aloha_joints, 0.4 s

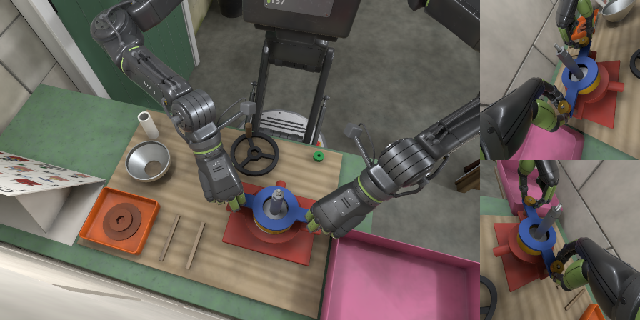R joints 75 31 -79 92 64 -59 23, 552 -41 143, 0 1 -100, 76 64 0, 19, tips 16 30 124, 23 65 124, 8 62 125, -10 42 56, -22 42 51. L joints 91 47 -101 92 91 -43 -2, 556 164 144, 1 0 -100, -69 73 0, 17, tips 17 -28 124, 23 -63 126, 6 -56 124, -11 -43 56, -22 -42 51. Torso joints 454. Base. Camera 778 65 787, -43 -15 -89, -27 96 -3
[1.587, 0.820, -1.758, 1.603, 1.591, -0.746, -0.041, 0.18, 0.017, -0.028, 0.124, 0.023, -0.063, 0.126, 0.006, -0.056, 0.124, -0.011, -0.043, 0.056, -0.022, -0.042, 0.051, 1.317, 0.537, -1.378, 1.608, 1.122, -1.028, 0.402, 0.20, 0.016, 0.030, 0.124, 0.023, 0.065, 0.124, 0.008, 0.062, 0.125, -0.010, 0.042, 0.056, -0.022, 0.042, 0.051, 0.454, 0.000, 0.000, 0.000]

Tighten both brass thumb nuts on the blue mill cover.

[1.588, 0.818, -1.758, 1.606, 1.595, -0.751, -0.047, 0.03, 0.013, -0.058, 0.112, 0.020, -0.042, 0.118, 0.006, -0.049, 0.120, -0.011, -0.044, 0.055, -0.022, -0.042, 0.051, 1.308, 0.496, -1.384, 1.683, 0.871, -1.205, 0.870, 0.05, 0.019, 0.060, 0.111, 0.022, 0.059, 0.122, 0.005, 0.044, 0.117, -0.011, 0.042, 0.057, -0.022, 0.042, 0.050, 0.454, 0.000, 0.000, 0.000]
